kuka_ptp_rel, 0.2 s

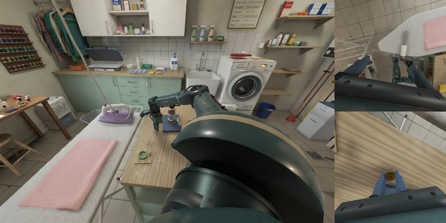R joints 78 67 -104 64 -83 66 -66, 459 -544 33, 0 0 -100, 88 -47 0, 24. L joints -24 136 38 89 131 -94 25, 436 322 427, 0 0 -100, 0 -100 0, 110. Torso joints 479. Base. Head -58 33. Camera 76 -76 567, 44 -71 -55, -85 -53 0

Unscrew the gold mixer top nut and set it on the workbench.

R: PTP_REL {A1 -1.64, A2 -1.16, A3 -0.03, A4 -1.64, A5 0.71, A6 -1.32, A7 -0.31}
R: GRIP(14.0)
L: PTP_REL {A1 -0.04, A2 0.01, A3 -0.01, A4 -0.05, A5 0.00, A6 0.00, A7 -0.04}
